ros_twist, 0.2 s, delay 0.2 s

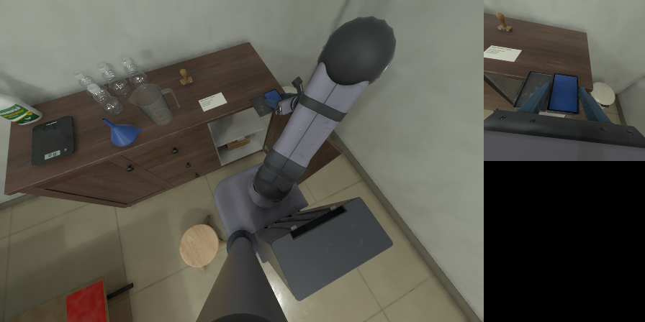R 431 -245 837, 79 1 -61, 2 -100 2, 75. Camera -9 125 1431, 34 -15 -93, -41 -91 0

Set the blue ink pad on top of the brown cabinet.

twist: {linear: {x: 0.230, y: 0.057, z: 0.016}, angular: {x: 0.01, y: -0.01, z: 0.02}}
gripper: {position: 0.065}
